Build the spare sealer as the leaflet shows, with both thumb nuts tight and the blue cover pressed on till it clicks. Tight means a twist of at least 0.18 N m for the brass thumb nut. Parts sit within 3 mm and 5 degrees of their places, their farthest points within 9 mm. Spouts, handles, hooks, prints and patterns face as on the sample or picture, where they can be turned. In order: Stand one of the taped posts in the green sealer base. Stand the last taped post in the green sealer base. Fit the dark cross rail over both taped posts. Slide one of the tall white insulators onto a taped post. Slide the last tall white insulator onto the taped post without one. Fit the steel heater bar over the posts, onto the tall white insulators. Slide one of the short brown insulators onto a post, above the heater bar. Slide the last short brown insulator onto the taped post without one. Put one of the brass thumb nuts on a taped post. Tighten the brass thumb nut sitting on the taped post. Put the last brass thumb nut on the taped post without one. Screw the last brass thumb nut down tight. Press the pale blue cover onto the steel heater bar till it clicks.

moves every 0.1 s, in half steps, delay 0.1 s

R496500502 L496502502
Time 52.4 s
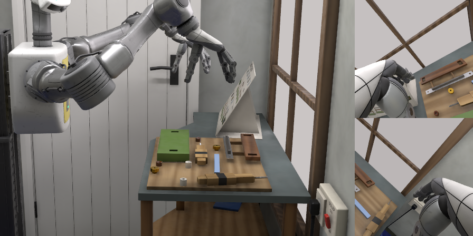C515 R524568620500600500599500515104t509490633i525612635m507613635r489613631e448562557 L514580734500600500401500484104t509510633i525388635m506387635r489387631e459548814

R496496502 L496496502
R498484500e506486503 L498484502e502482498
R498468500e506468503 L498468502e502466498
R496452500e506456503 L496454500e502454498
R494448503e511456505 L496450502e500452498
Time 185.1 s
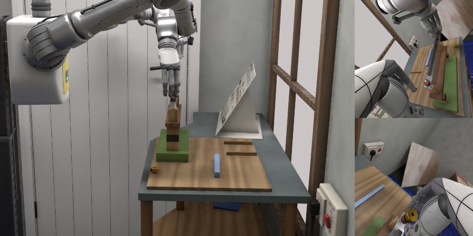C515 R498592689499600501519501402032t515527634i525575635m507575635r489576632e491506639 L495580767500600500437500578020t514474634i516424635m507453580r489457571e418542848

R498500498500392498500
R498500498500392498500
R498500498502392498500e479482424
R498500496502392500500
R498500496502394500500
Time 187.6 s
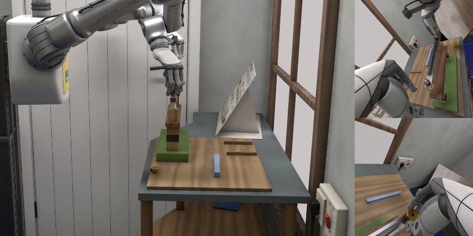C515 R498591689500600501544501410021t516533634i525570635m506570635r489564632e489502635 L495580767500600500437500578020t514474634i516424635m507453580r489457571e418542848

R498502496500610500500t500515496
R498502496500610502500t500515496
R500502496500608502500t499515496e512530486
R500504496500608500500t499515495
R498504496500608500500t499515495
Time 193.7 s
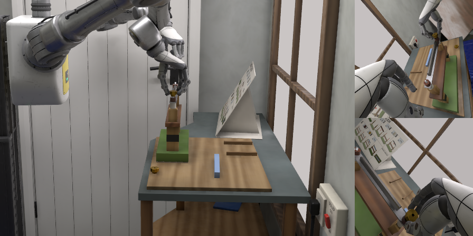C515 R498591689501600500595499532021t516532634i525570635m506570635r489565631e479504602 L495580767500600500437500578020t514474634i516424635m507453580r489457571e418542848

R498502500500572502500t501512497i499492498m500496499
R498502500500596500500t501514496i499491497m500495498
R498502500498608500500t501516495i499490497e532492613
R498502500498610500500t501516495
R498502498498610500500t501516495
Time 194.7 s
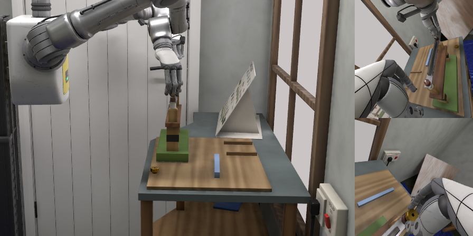C515 R498591689500600500524500403021t516533634i525569635m506570635r489565631e491506638 L495580767500600500437500578020t514474634i516424635m507453580r489457571e418542848

R498502496500608500500t501515495e508520497
R500502496500608500500t501515496
R500502496502610500500t501515496
R500502496502610500500t501515496e506522451
R498502496502608502500t501516495
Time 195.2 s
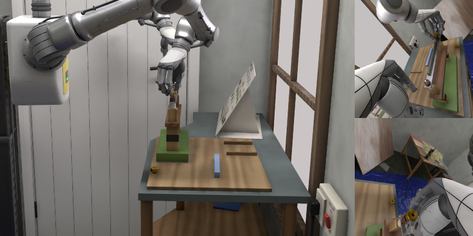C515 R498591689500600500432500427021t516532634i525569635m506570635r489565631e492510636 L495580767500600500437500578020t514474634i516424635m507453580r489457571e418542848

R498502496502608500500t501515495
R498502496502608500500t501515496
R498502496502610500500t501515496
R498504496502610500500t501515496
R498502496502608500500t501515496
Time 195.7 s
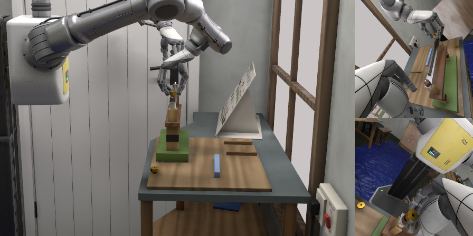C515 R498591689500600499401500516021t516532634i525569635m506570635r489565631e490513617 L495580767500600500437500578020t514474634i516424635m507453580r489457571e418542848

R498502496502608500500t501515496
R498502496502610500500t500515496
R496502499502610498500t500515496e446464434
R496502499502608498500t500515495
R496502499502590498500t500515495
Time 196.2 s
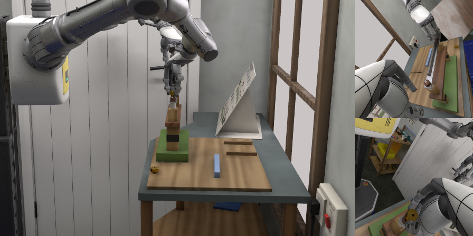C515 R498592689499600499450500587021t516533634i525569635m506570635r489565631e479508597 L495580766500600500437500578020t514474634i516424635m507453580r489457571e418542848

R496502499502566498500t500512497i499492498m500496499
R496502499502536498500t500505499i500497499m500498499
Rt500499500i500501500m500501500
Rr500501500
Ri500501500m500501500r500502500
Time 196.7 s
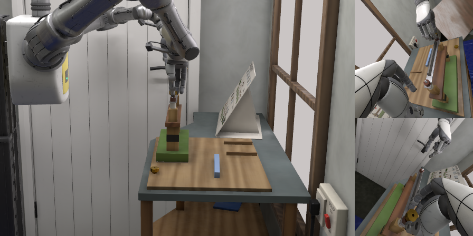C515 R498592689499600500509500600022t515531634i525570635m506570635r489565631e471499594 L495580767500600500437500578020t514474634i516424635m507453580r489457571e418542848

Rt500499500i500501500m500501500
Rt500498500i500503500m500503500r500503500
Rt499496500i500505500m500505500r500504500
Ri500503500m500503500r500504500
Rr500507500
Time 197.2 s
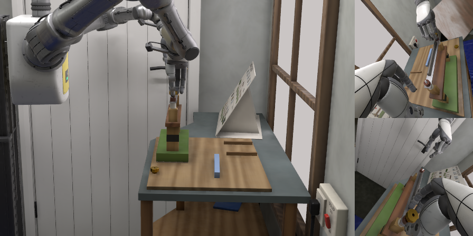C515 R498592689499600500509500600030t515528634i525575635m506575635r489569631e471499594 L495580766500600500437500578020t514474634i516424635m507453580r489457571e418542848

R498502498500490498500
R498502500500470498500
R498502500500442500500
R498502498500416500500
R500502498500398500500r500501500
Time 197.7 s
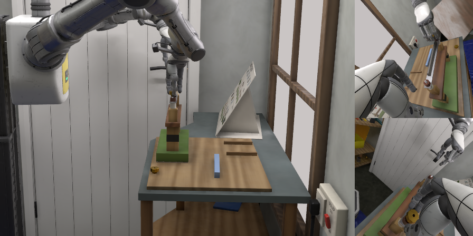C515 R498592689500600500480500598032t515527634i525575635m506575635r489575631e474504594 L495580766500600500437500578020t514474634i516424635m507453580r489457571e418542848

R498502500500390500500t500499500
R496500502498390502500
R496500502498392500500
R496500502498392500500e542510598
R496502500498390500500
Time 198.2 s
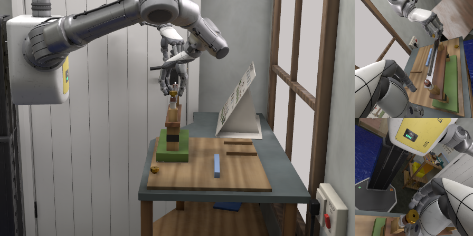C515 R498592688500600501412500548033t515526634i525575635m506575635r489576631e487515607 L495580767500600500437500578020t514474634i516424635m507453580r489457571e418542848

R498502500498390500500
R498500500498390498500
R498500498498390498500e511484585
R496500499498390498500
R496502499498390498500
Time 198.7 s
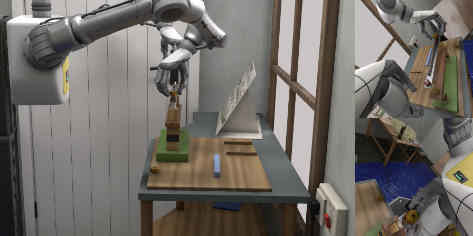C515 R498592689500600501411501454033t515526634i525575635m506575635r489576631e493515629 L495580767500600500437500578020t514474634i516424635m507453580r489457571e418542848

R496502499498388498500
R498500498498390498500e491470539
R498500498498390498500
R498500498498390498500
R498500498500390498500e483466492
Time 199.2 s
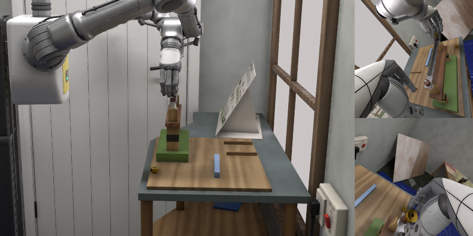C515 R498592689499600500500500400033t515526634i525575635m506575635r489576631e492509639 L495580767500600500437500578020t514474634i516424635m507453580r489457571e418542848

R498500498500390498500
R498500498500390498500
R498500498500392498500
R498500498500392500500e477480424
R498500498502392500500
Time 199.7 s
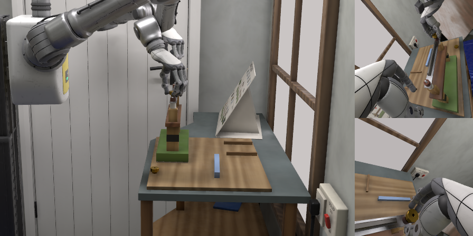C515 R498592689500600500583500444033t515526634i525575635m506575635r489576631e488502631 L495580767500600500437500578020t514474634i516424635m507453580r489457571e418542848

R498500496502390500500
R497502494502402500500t500502500i500497500m500497500r500498500e467508393
R498502496502422500500t501506500i500495500m500494500r500494500
R498500498502448500500t501509500i500495500r500491500
R498500498502476500500t501506500i500495500m500495500r500496500
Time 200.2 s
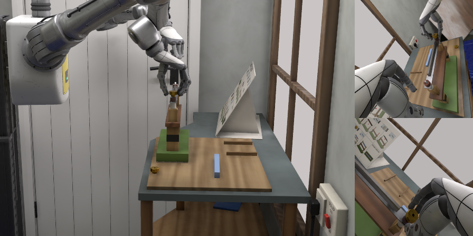C515 R498592689500600499597500525026t515529634i525571635m506571635r489573631e481502607 L495580766500600500437500578020t514474634i516424635m507453580r489457571e418542848

R498502498502494500500t500498500i500495500m500498500r500496500
Rt500502499i499497499r500496500
Rt501510497i499495498m500498499
Rt502516496i499494498m500497499
R498502498500502500500t501512497i499495499m500498499
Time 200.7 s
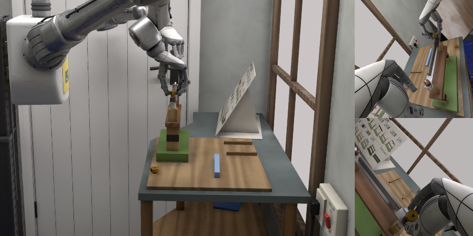C515 R498592689500600500595500531022t515531634i525569635m506569635r489565631e479503603 L495580767500600500437500578020t514474634i516424635m507453580r489457571e418542848

R498502500500520500500t501511498i499494499m500497499
R498502500500542502500t501510498i499493498
R498502500500572502500t501511497m500496498
R498502500500594500500t501513496i499492497m500495498e531486601
R498502500498606500500t501515495i499491497
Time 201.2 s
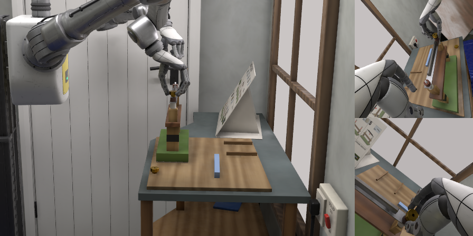C515 R498592689499600501600501494021t516532634i525569635m506570635r489565631e483502611 L495580766500600500437500578020t514474634i516424635m507453580r489457571e418542848

R498502500498610500500t501516495
R498502498498610500500t501515495m500495498e521510588
R498502498498610500500t501515495
R498502498498608500500t501515495
R498502498498610500500t501515496e515524538
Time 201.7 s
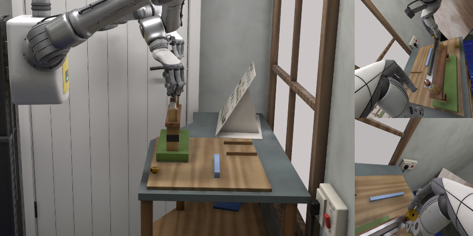C515 R498592689499600501551501414021t516533633i525569635m506570635r489565631e489503635 L495580767500600500437500578020t514474634i516424635m507453580r489457571e418542848

R498502496500608500500t501515496e504506532
R498502498500608500500t501515496
R498502498500608500500t501515496e508518497
R498502496500608500500t501515496m500494498
R498502496500608500500t501515496
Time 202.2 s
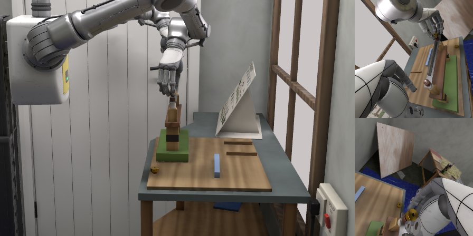C515 R498592689500600500466500406021t516533634i525569635m506570635r489565631e492508640 L495580767500600500437500578020t514474634i516424635m507453580r489457571e418542848

R498502496502608500500t501515495
R498502498502608500500t501515495
R498504496502606500500t501515495
R498502496502606500500t501515496
R498502496502608500500t500515496
